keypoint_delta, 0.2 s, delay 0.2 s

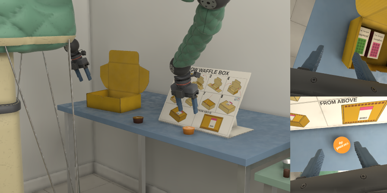R 183 400 1761, 19 95 24, 78 1 -63, 67. L -351 356 2394, 32 94 14, 77 -18 -61, 64. Base. Camera 509, 0 19 98, 100 1 0

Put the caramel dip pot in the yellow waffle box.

R503512496501501501501500501 L500501501499499500499499500 B500500500
